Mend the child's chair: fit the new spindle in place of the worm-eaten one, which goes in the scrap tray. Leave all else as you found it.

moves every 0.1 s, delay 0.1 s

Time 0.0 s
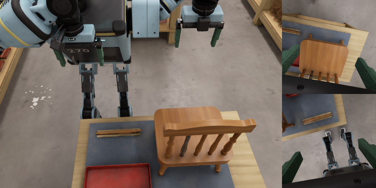C552 R452623375500600500400500498110e383602370 L544621394500600500600500501110e567581466

hold
B500502501
B500506502
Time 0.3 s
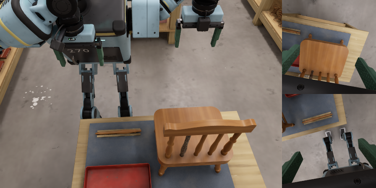C552 R452623375500600500400500498110e384602370 L544621394500600500600500501110e567581466

B500511504
B500517507
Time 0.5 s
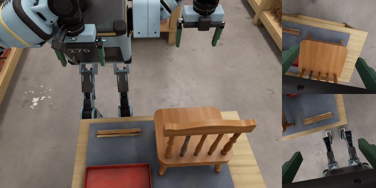C552 R455623376500600500400500498110e386602370 L546621394500600500600500501110e569581467

B500522509
B500526510
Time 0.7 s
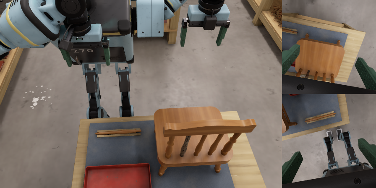C552 R460623376500600500400500496110e392602369 L552621396500600500600500503110e573581469

B500530511
B499533513
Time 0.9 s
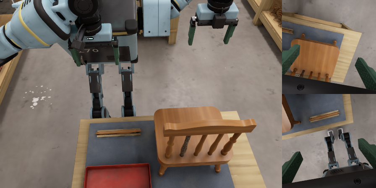C552 R466623376500600500400500495110e396602369 L557621397500600500600500504110e576581470

B499535514
B499537515
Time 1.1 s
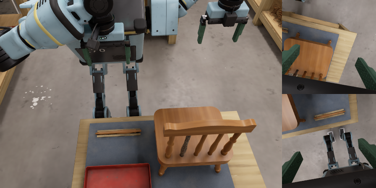C552 R475623377500600500400500493110e404602368 L566621400500600500600500506110e583581472

B500537515
B500536514
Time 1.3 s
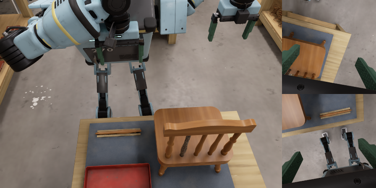C552 R485623378500600500400500491110e415602367 L575621403500600500600500508110e591581476

B500534513
B499532512
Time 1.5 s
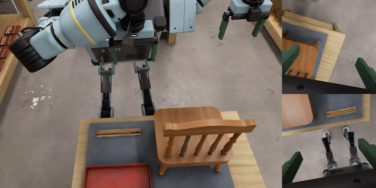C552 R495623379500600500401500489110e425602367 L585621405499600500599501510110e599581479

B499528511
B500524510
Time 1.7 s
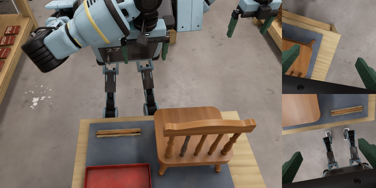C552 R505623380500600500401500487110e437602367 L594621409499600500599501512110e608581483

B500520508
B500515506
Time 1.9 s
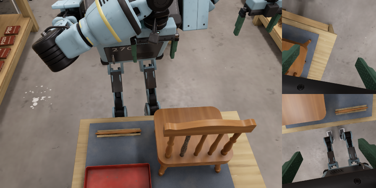C552 R511623381500600500401500485110e443602367 L599621411499600500599501513110e612581486

B500510504
hold
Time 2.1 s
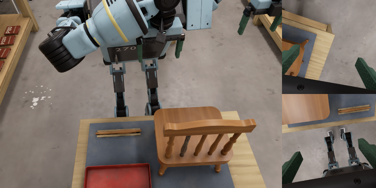C552 R514623381500600500401500485110e446602367 L602621412499600500599501514110e615581487

hold
hold
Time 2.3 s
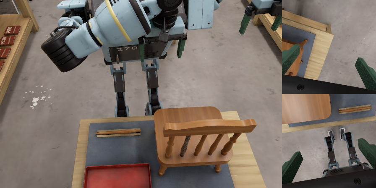C552 R514623382500600500401500485110e446602367 L602621412499600500599501514110e615581487

hold
hold
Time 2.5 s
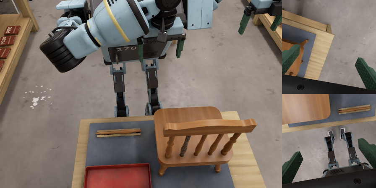C552 R513623381500600500401500485110e446602367 L602621412500600500599500514110e615581487

hold
hold
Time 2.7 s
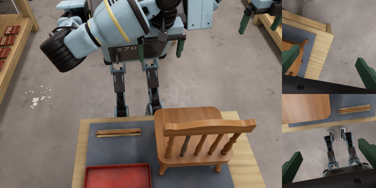C552 R514623381500600500401500485110e446602367 L602621412500600500599501514110e615581487

hold
R501502498499500500460 L500501502500498504460
R502503496497500499460e496494502 L499502505500496508460
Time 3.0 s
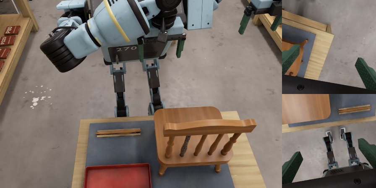C552 R514623381500600500401500485109e446602367 L602621412499600500599501514109e615582487

R503505493495499499460e493491503 L499503507500494512460
R503506491493499498460e493491503 L498504508501493515460
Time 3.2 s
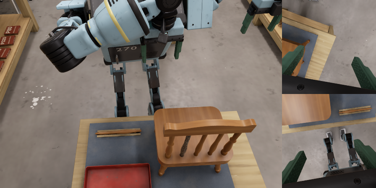C552 R514624380501600497401500485081e445600367 L602622413492600500598508518080e617585489

R503508489492499498460e493491503 L497504509501492516471
R504509488491499498468e492489504 L497504508502492516500
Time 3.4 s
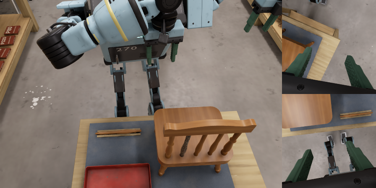C552 R515626378502600492401500484052e443598368 L601623415480598499595520523052e619588491

R504510488491499498500e493492503 L496503508502492517500
R504510487491499498500 L495503507503492517500
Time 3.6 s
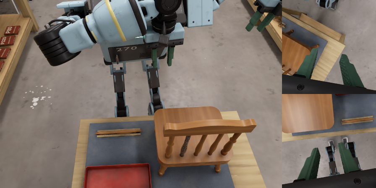C552 R516628376503599485401501483027e442596369 L601623417468595499591530529044e621592492

R505510487491499498500 L494502506503491516500
R505509487490499497500 L494502505504491516500
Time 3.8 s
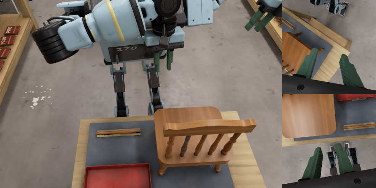C552 R516629374504598480402501483027e441596369 L600624418459591499586539534044e621593493

R504509488490499497500 L492501504504492516500
R504509488491499498500 L491501502504492516500
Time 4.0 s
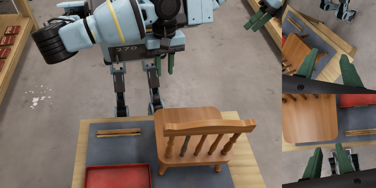C552 R518631371506596473402502482027e441596368 L598624419449586498578547541044e622596495

R505509487491499498500 L490501501505492516500
R505510487491498498500 L489500500506492516500e511523502
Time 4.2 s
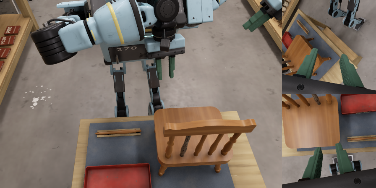C552 R519634368509593465402502481027e441597368 L596624420437577497567557548044e622598497

R504510487491499498500 L487499497507491515500e522543495
R505509488490499498500 L485500494508492515500e526553488
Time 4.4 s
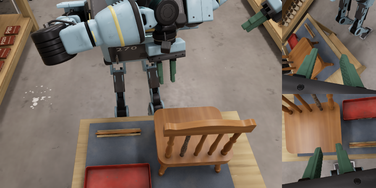C552 R520635365510591461402502480027e441598368 L594624420430572497559560553044e624601497

R505509488490499498500 L483499491509492514500e522549484
R504509488491498498500 L480498488509492513500e518544480
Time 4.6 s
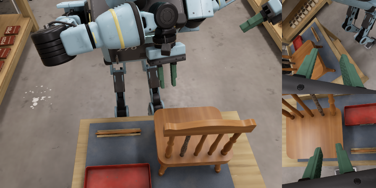C552 R521637363512588454402502479027e440598368 L591624419423564496549563560044e629613495

R504509488491499498500 L477498483511492512500e514532478
R504509488491499497500 L474497477512492511500e512521473
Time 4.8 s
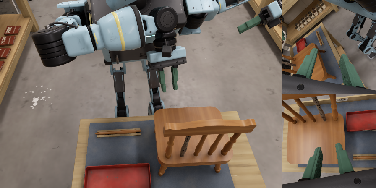C552 R522640360514584447403502477027e440599367 L586624415416554495537563569044e635625488

R505509488490499498500 L472497470514491508500e511512466
R504508487490499498500 L470498464515491505500e511509458
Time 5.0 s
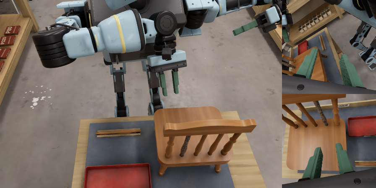C552 R523642357516580442403502477027e440600367 L580623410413548495528558577044e637628481

R505509488491498498500 L470499459515491501500
R504508488491498498500 L472498456514492498500
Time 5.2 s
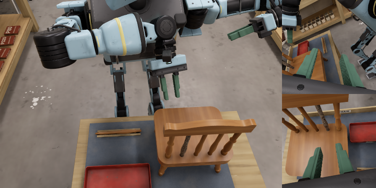C552 R524643355517576437403502476027e441600367 L575623404412547495523551583044e638629476

R504509488491499498500 L475499453513492495500
R504509488491499497500 L477500452511492493500e494506430
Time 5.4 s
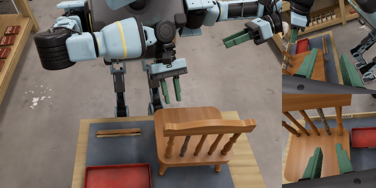C552 R525645352519571433403502475027e441601366 L569623395413549496519541589044e640632462

R505509489491499497500 L479500451510492490500e488499433
R504508489490499498500 L481500451510492488500e482492435
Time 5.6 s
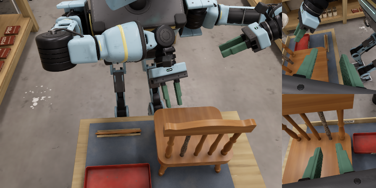C552 R526647349521565427403502474027e442602366 L563622382417555496515530594044e637633439

R504508489490499498500 L484502450510493487500e478488440
R505508489491498498500 L487502449509493486500
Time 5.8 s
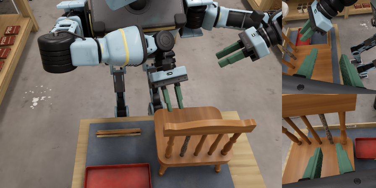C552 R527649347522559422404501473027e443603365 L558622372422563496512521597044e632631426

R505508489491498498500 L489502450507492484500
R504507489490499498500 L491502450506493483500
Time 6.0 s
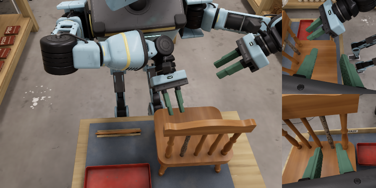C552 R528651344524553419404501472027e443605365 L555623361429571497510513599044e626626414

R504508489491499498500 L494503451506493483500
R504508489491499498500 L495503452505493483500
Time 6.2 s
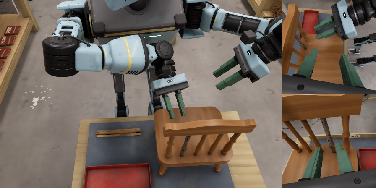C552 R529652342526547415404501471027e445606365 L553623350439579498506508600044e618622405

R504507491492499498500 L497503453504493483500
R503506493493499498500 L499503456503494483500
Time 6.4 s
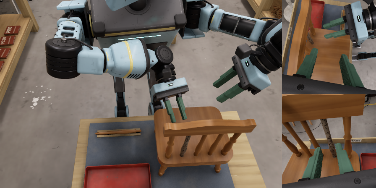C552 R530654339527541413404500471027e446608364 L552624340449586498502503600044e608617397

R502504494495499499500 L500502464502495486500
R501503496497499499500 L501501474501496490500
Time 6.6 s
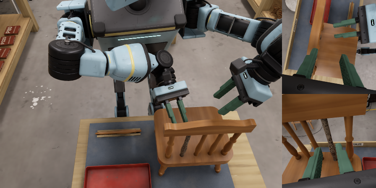C552 R530655338528537411404500470027e446609364 L551624333457590499499501600044e603614394

L502501486500498494500
R501501500499500500500
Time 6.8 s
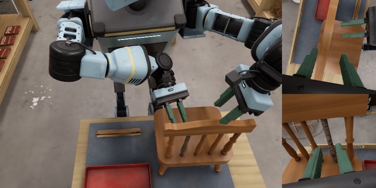C552 R531656337529535411405500470027e446609364 L551624327465594499496500600044e595610390

R501500500
hold
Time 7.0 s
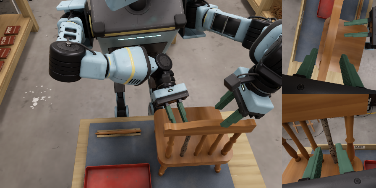C552 R531656337529534410405500470027e447610364 L551625326466594498496500600044e595610390

hold
hold
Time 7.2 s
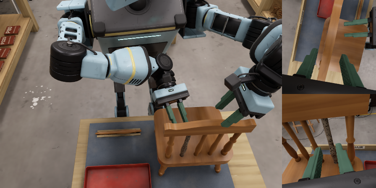C552 R531656337528534410405500470027e447610364 L551625326466594498495500600044e595610390

R501502494 L498508500e503500500
R503505488500501499500 L494517499
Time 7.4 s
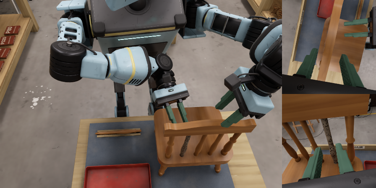C552 R531656337528534410405500470027e447610364 L551625326466594498495500600044e595610390

R504507483501501499500 L491525498501500501500
R505508481 L490529498
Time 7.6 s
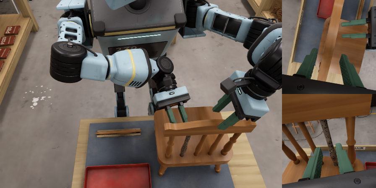C552 R532658333528534410404501471027e447611364 L549631326466594499495500600044e596613390

R504507482 L491525499500500501500
R504506486 L492519500
